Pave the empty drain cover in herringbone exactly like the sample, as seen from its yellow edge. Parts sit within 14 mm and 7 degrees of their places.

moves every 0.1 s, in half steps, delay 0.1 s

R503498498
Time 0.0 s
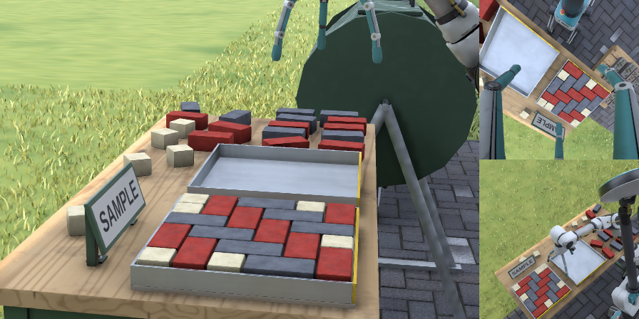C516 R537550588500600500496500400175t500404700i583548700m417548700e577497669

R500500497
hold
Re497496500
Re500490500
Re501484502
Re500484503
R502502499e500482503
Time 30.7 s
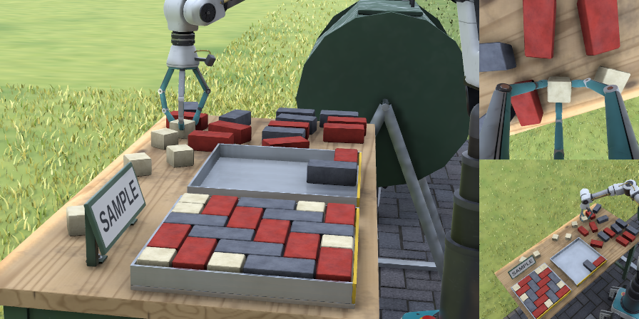C516 R466620746500600500414500449051t500468698i528518699m474515698e547519781

hold
Ri470477489
R502494499
R502492499
R502486499
R503480497
R503472497i471476489m527486491
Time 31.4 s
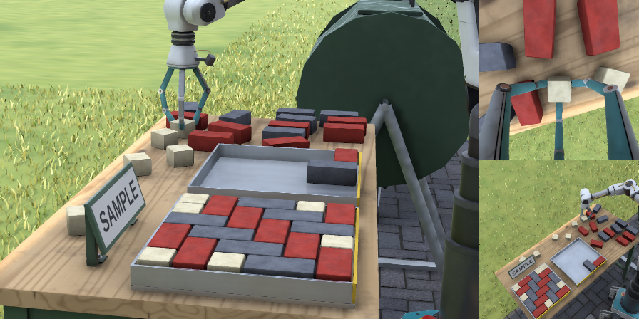C516 R465620746500600500414500449050t500468698i528518699m474515698e547519781

R507466495
R517454484500498500500
R536444471500494500500
R559438448500490500500e517468521
R578436432500490500500
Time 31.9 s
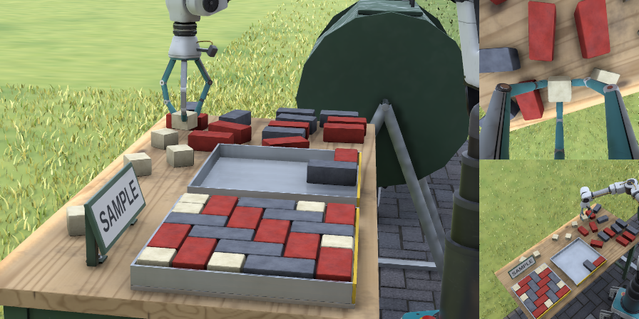C516 R469612744500600500415500448051t500468698i529517699m475516698e550515785

R593444420500488500500
R600452415500488500500i469476488m525485492
R603466412499488498500
R601476413499488498500e509486507
R603486412501490497500e502486499
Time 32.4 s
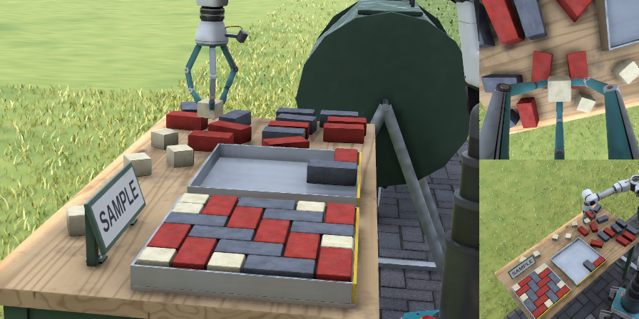C516 R488602727499600500419499441050t500468698i530517699m475515698e554510789

R603492412499490498500e499490496
R603494412499488498500e491496488
R601496413499488498500e487498484
R601498413500488500500m524484492e484494476
R601498413500488500500e480490471
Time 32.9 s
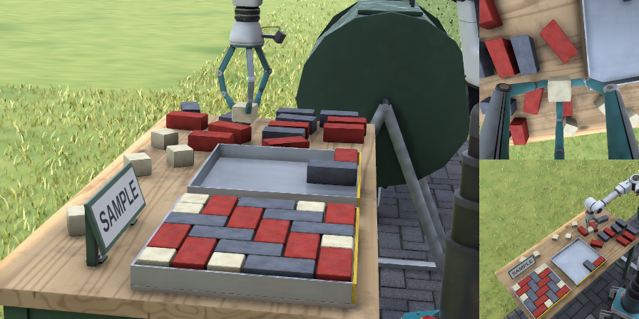C516 R509601708500600500425500434050t500468698i530516699m475515698e552507786

R602498414500488500500
R601494413499488498500
R603496412499488498500
R601498413499488498500
R596500417499488498500e466494436
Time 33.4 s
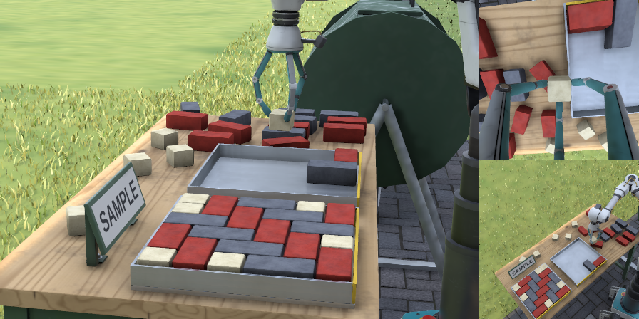C516 R530601690500600501431500428050t500468698i529516699m475515698e545506775

R591502421500490500500e466496436
R577506435500490500500e472498445
R559510448500492500500e477506453
R539512467499494498500e486510471
R525512481499496498500e493506488
